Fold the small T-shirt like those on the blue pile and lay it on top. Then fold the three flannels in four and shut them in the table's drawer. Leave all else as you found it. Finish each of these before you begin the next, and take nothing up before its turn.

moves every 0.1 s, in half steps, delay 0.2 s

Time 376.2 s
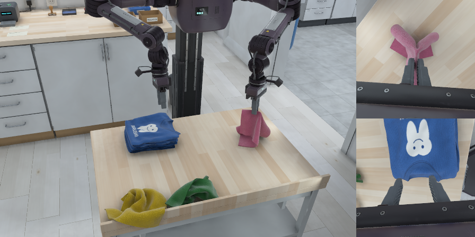C535 R486689546508597475473526593050e418595594 L586694542505599488447492415005e620601610

L539498473489470502500
L540500469489470502500
L543500466486468504500
L544502464483468505500
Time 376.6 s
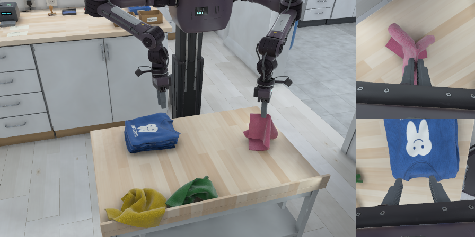C535 R486689546508597475473526593050e418595594 L595694535507598481471483406005e622603611

L546502465483468505500
L544502464483468505500
L542502466483470505500
L538504469485472506500
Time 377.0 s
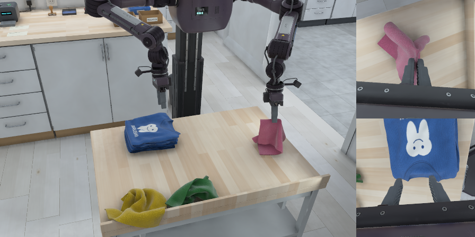C535 R486689546508597475473526593050e418595594 L605695526509595472496472404005e624606612

L537502473485474506500
L532500475487478506500
L526500481490484505500
L517500487490488503500
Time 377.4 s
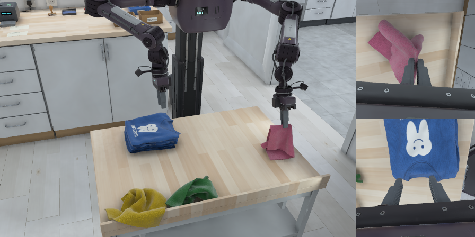C535 R486689546508597475473526593050e418595594 L612696519512593465515463408005e624608613

L511500493493492502500
L507498498
hold
L501498504
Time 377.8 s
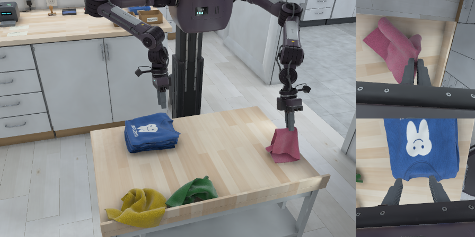C535 R486689546508597475473526593050e418595594 L616696515513591460525458413005e624610613

hold
hold
hold
hold
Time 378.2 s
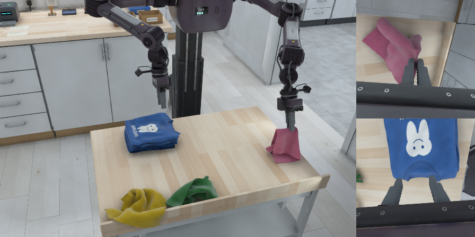C535 R486689546508597475473526593050e418595594 L616696515513591460525458413005e624610613

hold
L499494504
L495488507
L494480511
L491476514499500502500
L488468517
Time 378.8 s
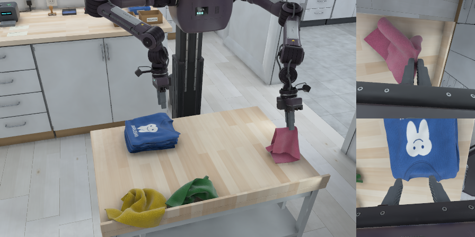C535 R486689546508597475473526593050e418595594 L615694516513591460525458413005e625609614

L483462518
L482458521
L479456523
L479454523
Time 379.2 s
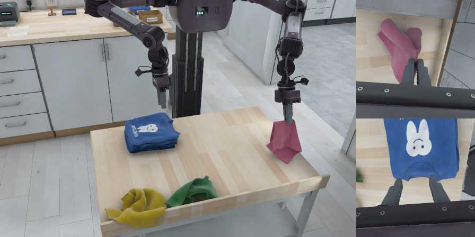C535 R486689546508597475473526593050e418595594 L612687519512591460525458413005e629606616

L476454526
L476454528
L476454528499500502500
L478456528
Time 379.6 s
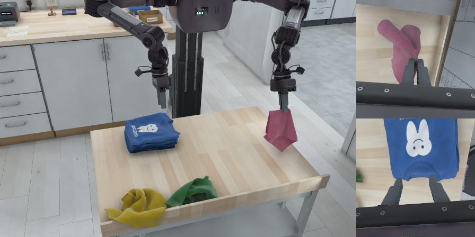C535 R486689546508597475473526593050e418595594 L607677524512591460525458413005e632602618

L478460526
L478466526
L479470529
L479472529e504482499
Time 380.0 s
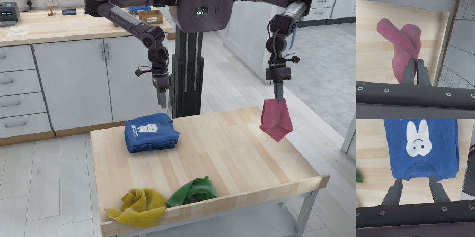C535 R486689546508597475473526593050e418595594 L602669529512591459525458413005e634599619

L478474533e503474499
L477476536e502470501
L476476540498500499500e504468506
L474476544e502464505
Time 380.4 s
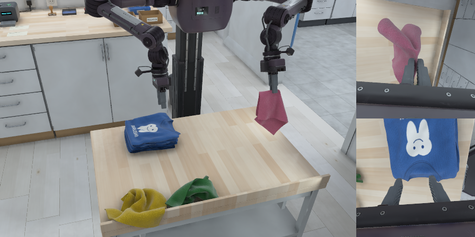C535 R486689546508597475473526593050e418594594 L596663536512591459525458413005e635594621

L474478546498498499500e502464507
L474478544e500462506
L474480544498500499500e498462506
L475482542e496464505
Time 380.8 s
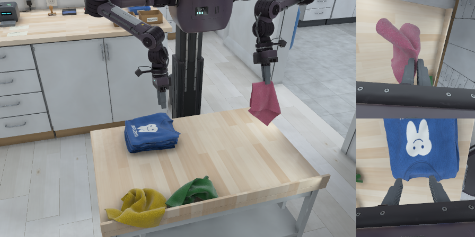C535 R486689546508597475473526593050e418595594 L590658545513590458526456414005e636585623

L477484541498500499500e494464504
L482486534498500499500e492466504
L484488528498500499500e490466503
L488492521e490470503
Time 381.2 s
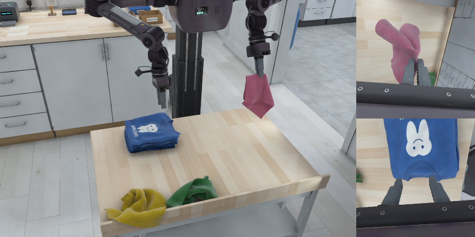C535 R486689546508597475473526593050e418595594 L585655553513589456525454415005e636577624

L495492515e495480502
Le497492501
L501498504
hold
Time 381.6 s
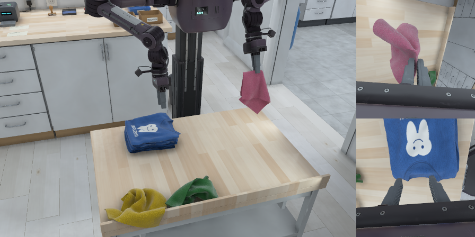C535 R486689546508597475473526593050e418595594 L583653556513589456525454415005e634572625

hold
hold
B502504499
B506515497
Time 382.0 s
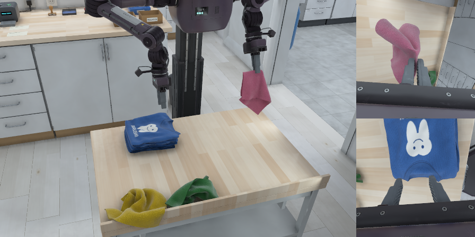C535 R486689546508597475473526593050e418595594 L583653556513589456525454415005e634572625

B511529494
B516542492
B519548491
R508496502499500502500 L510500503497500501500 B519548491
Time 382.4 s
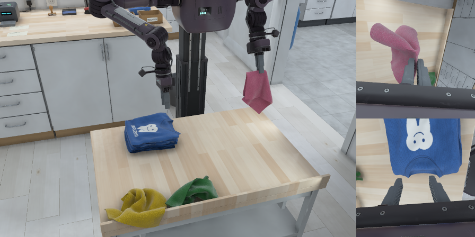C535 R492690546508597475474526593050e424595594 L589653555513589455524454415005e641572624

B516540492
B511527494
B505512497
hold
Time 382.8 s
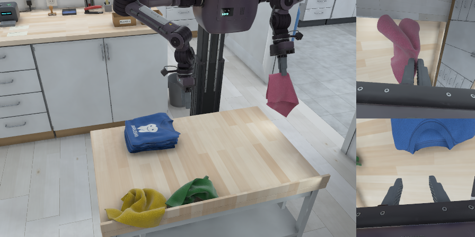C535 R514689546506597475476526594050e446595596 L612654552511588454522453414005e663572619

hold
hold
L510502501
hold
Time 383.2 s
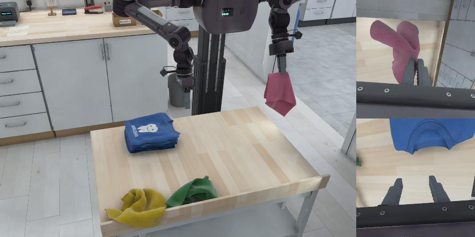C535 R510689546507597475477526594050e446595597 L608653552512588454521453414005e663572618

hold
hold
hold
hold
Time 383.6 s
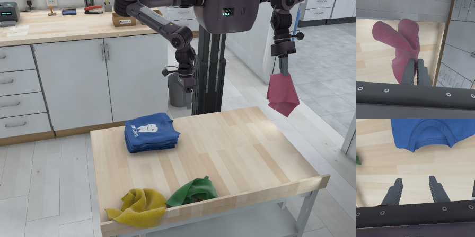C535 R512689545506597475476526594050e447595596 L611654552511588454522453414005e664572619

hold
hold
hold
hold
